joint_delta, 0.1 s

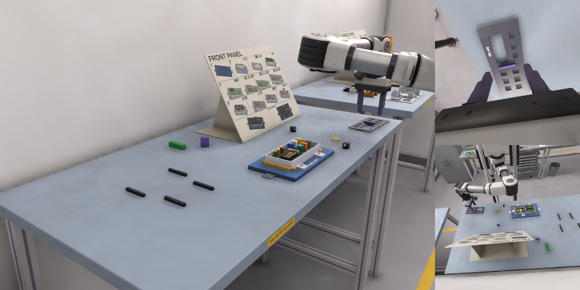R joints -19 98 87 124 82 88 -11, 522 -276 58, -1 0 -100, 100 -9 -1, 62. Torso joints 610. Base. Camera 132 1143 416, 57 -75 -34, -80 -60 0

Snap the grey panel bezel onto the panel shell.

R500498503503505496500500
